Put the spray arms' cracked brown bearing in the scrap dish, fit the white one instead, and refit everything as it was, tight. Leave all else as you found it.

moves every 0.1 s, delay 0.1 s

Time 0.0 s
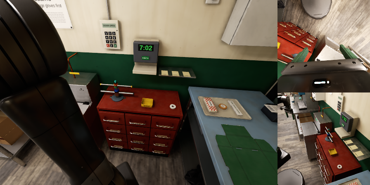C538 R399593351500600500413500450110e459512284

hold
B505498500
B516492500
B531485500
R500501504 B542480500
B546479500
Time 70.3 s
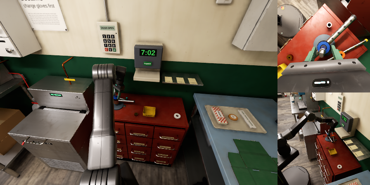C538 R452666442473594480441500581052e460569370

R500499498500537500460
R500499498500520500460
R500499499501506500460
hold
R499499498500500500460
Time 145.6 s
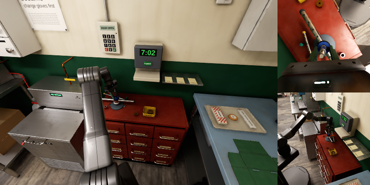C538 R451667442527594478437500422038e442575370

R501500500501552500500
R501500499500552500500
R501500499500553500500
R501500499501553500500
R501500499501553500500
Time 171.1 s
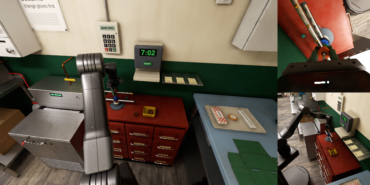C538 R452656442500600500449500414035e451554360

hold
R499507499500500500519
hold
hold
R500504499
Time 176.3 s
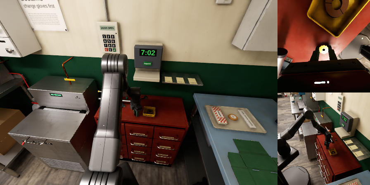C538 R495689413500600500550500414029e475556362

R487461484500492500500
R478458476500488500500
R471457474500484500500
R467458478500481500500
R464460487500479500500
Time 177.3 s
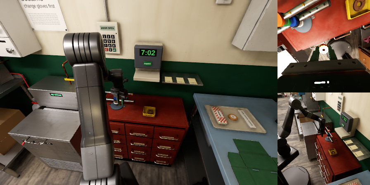C538 R465649408500600500591500460029e460531337

R475478543501479500500
R478481548501481501500
R482485549500484501500
R485489547500487500500
R490495536501491500500
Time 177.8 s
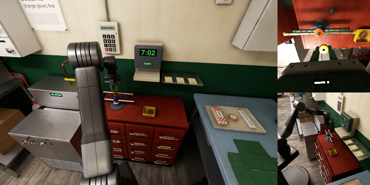C538 R453639433500600499600500494029e454540347

R494501522501495500500
R498503509
R499504502
hold
hold
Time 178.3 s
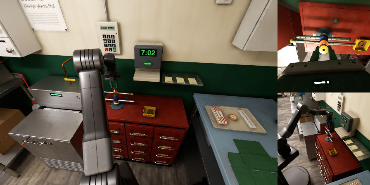C538 R451640442500600500600500500029e452548355

hold
R500503498
R500507499
R500505499
R500501499
hold
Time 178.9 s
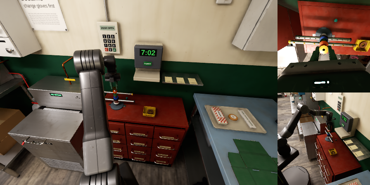C538 R451643442500600500600500500029e452549356

hold
R500505499
R500511499
R500511498
R500506498500503500500
R500501498500516500500
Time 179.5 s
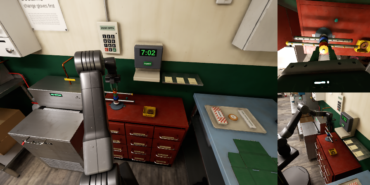C538 R452646442500600500600500500029e452550357

R500499499500531500500
R500499499500544500500
R500499499500551500500
R500499499500554500500
R500499499500555500500
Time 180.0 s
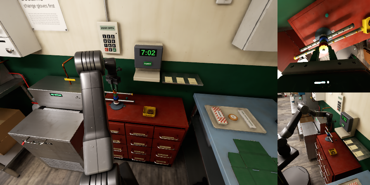C538 R452647442500600500582500443029e452551357

R500499499500555500500
R500499499500555500500
R500499499500555500500
R500499499500555500500
R500499499500555500500
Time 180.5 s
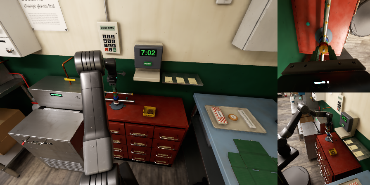C538 R452647442500600500494500400029e452551357

R500499499500555500500
R500499499500555500500
R500499499500555500500
R500499499500555500500
R500499499500555500500
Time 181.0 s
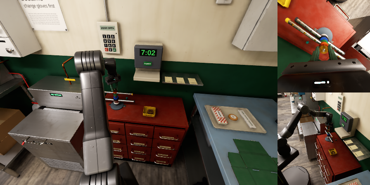C538 R452647442500600500412500453029e452550357

R500499499500555500500
R500499499500555500500
R500499499500555500500
R500499499500555500500
R500499499500555500500
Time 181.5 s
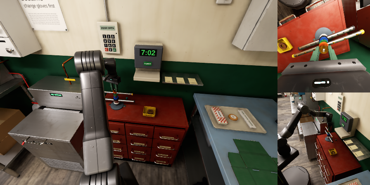C538 R451647442500600500414500551029e452550357

R500499499500555500500
R500499499500555500500
R500499499500554500500
R500499499500554500500
R500499499500555500500
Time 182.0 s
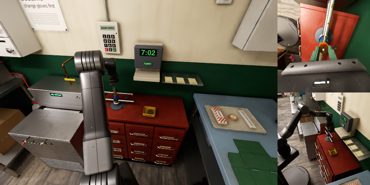C538 R451647442500600500498500600029e452551357

R500499499500555500500
R500499499500554500500
R500499499500548500500
R500499499500540500513
R500499499500524500500
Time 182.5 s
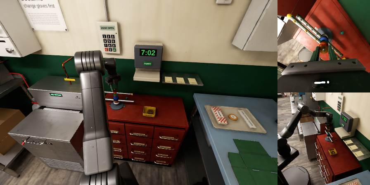C538 R451647442500600500582500558029e452551357

hold
hold
hold
hold
R500499498500497500500
R500500498500484500500
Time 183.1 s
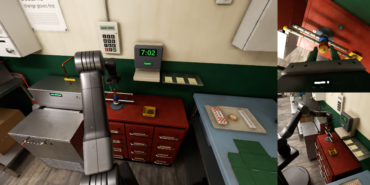C538 R451647442500600500592500539042e452551357

R500500498501469500500
R500499498501456500500
R500498499500448500500
R500499499500446500500
R500500499500445500500
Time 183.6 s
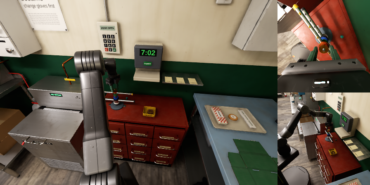C538 R452647442500600500552500585042e452550357

R500499499500445500500
R500499499500445500500
R500499499500445500500
R499499498500445500500
R499499498500445500500
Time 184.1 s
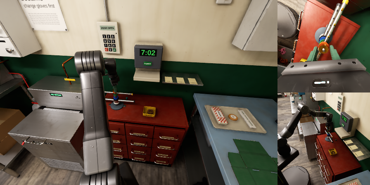C538 R452647442500600500455500589042e452551357

R500499499500445500500
R500499499501445500500
R500499499501445500500
R500498498500444500500
R500499499500444500500
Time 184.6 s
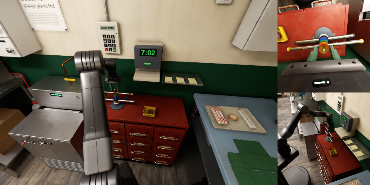C538 R452647442500600500400500508042e452550357

R500499499500445500500
R500499499500445499500
R500499499501445499500
R499499498500445500500
R499499498500445500500
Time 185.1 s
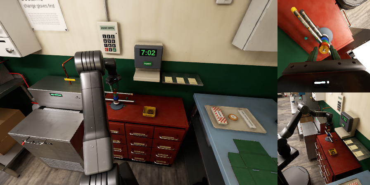C538 R452647442500600500442500418042e452551357

R500499499500445500500
R500499499500445500500
R500499499500445500500
R500499499501445500500
R500499498501446500500
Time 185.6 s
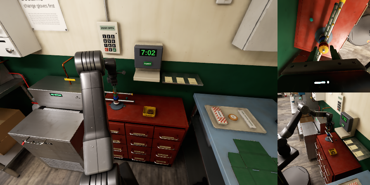C538 R452647442500600500540500408042e452551357

R500499498500452500500
R499499499500460500460
R499499499500477500460
R500499499500492500460
R500499499500499500470
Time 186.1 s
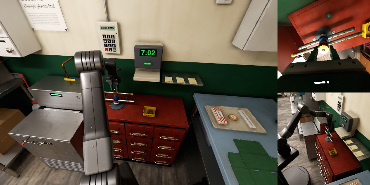C538 R451647442500600500592500462030e452551357

hold
hold
R500499499500516500500
R500499499500533500500
R500499499500545500500
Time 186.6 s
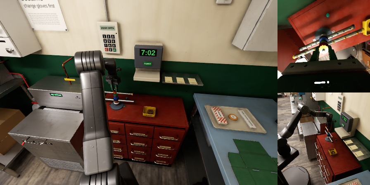C538 R451647442500600500586500448029e452551357

R500499499500552500500
R500499499500555500500
R500499499500555500500
R500499499500555500500
R500499499500555500500
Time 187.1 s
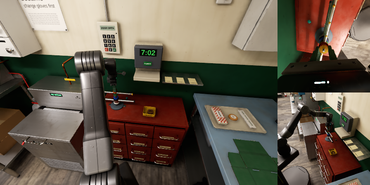C538 R451647442500600500506500400029e452551357

R500499499500555500500
R500499499500555500500
R500499499500555500500
R500499499500555500500
R500499499500555500500
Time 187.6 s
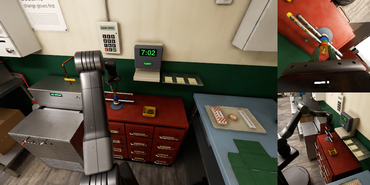C538 R451648442500600500418500443029e452551357

R500499499500556500500
R500499499500556500500
R500499499500555500500
R500499499500555500500
R500499499500555500500
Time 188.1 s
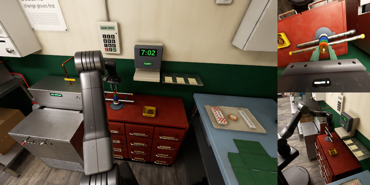C538 R451648442500600500409500541029e452551357

R500499499500555500500
R500499499500555500500
R500499499500555500500
R500499499500555500500
R500499499500556500500
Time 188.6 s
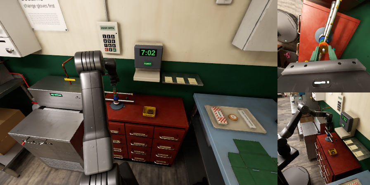C538 R451648442500600500487500599029e452551357

R500499499500556500500
R500499499501555500500
R500499499501554500500
R500499499500548500500
R500499499500539500513
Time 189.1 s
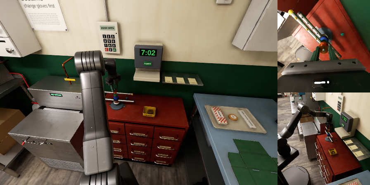C538 R451648442500600500577500564029e452551357

R500499499501523500500
R500499499500509500500
hold
hold
hold
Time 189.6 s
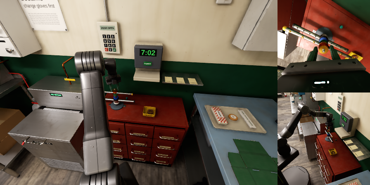C538 R452648442500600500592500539042e452551357

R500499498501497500500
R500499498501484500500
R500499499500468500500
R499499499500455500500
R499499499500448500500
R500498499500445500500
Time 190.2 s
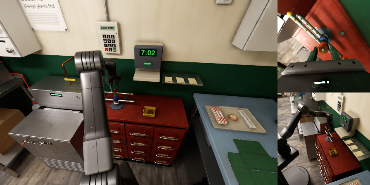C538 R452648442500600500568500573042e452551357

R500499499500445500500
R500499498500445500500
R500499498500444500500
R500499499501444500500
R500499499500445500500
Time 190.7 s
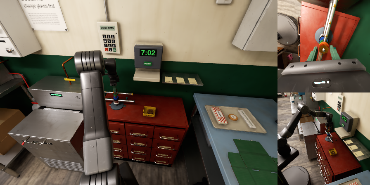C538 R452648442500600500473500596042e452551357

R500499499500445500500
R499499499500444500500
R500499498500444500500
R500499498500445500500
R500499499501445500500
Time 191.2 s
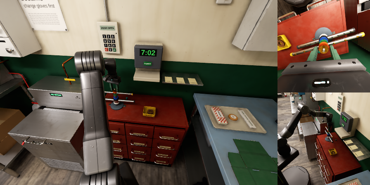C538 R452648442500600500403500526042e452551357

R500499499501444500500
R500499499500444499500
R500499499500445499500
R499499499500445500500
R499499498500444500500
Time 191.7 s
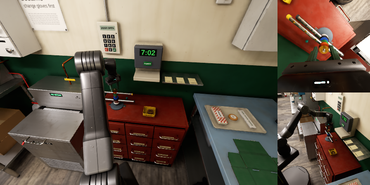C538 R452648442500600500428500430042e452551357

R500499498500444500500
R500499499500446500500
R500499499501452500500
R500499499501460500460
R500499499500476500460
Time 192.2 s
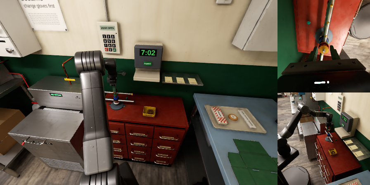C538 R452648442500600500519500402042e452551357

R500499499500492500460
hold
hold
hold
hold
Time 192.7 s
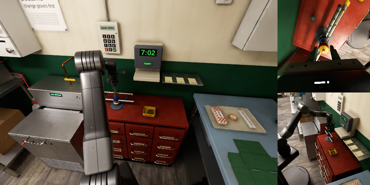C538 R452648442500600500539500408042e452551357

R499499499500500500464
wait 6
R499499498
hold
hold
R499499498500516500500
R499499498500533500500
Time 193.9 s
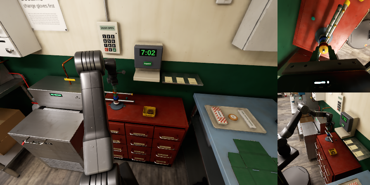C538 R452648442500600500539500408029e452551357

R499499498500545500500
R499499498500552500500
R499499498500555500500
R498499498500556500500
R498499498500556500500
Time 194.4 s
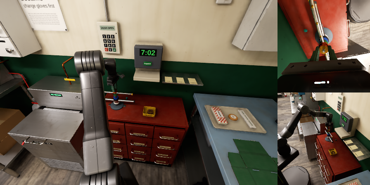C538 R452648442500600500460500409029e452550357

R498499498500556500500
R498500498500556500500
R498500498500556501500
R498500498500556501500
R498500498500556500500
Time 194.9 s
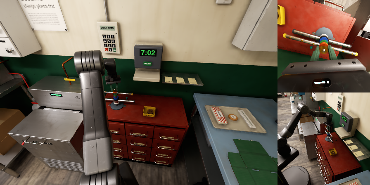C538 R451648442500600500401500489029e452550357

R498500498500555501500
R498500498500555501500
R498500498500556500500
R498500498500556500500
R498500499500556501500
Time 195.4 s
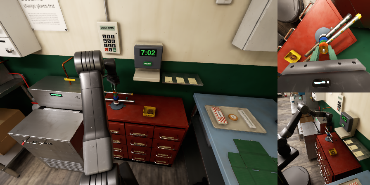C538 R451648442500600500439500579029e452551357

R498500499500556500500
R499500499500556500500
R499500499501555500500
R499500499501555500500
R499500499501555500500
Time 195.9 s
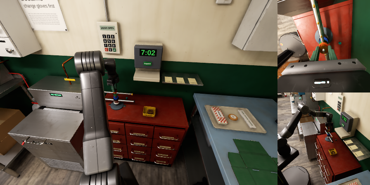C538 R451648442500600500537500593029e452551357

R499500498501549500500
R499500498501540500513
R499500498500523500500
R499500498500508500500
hold
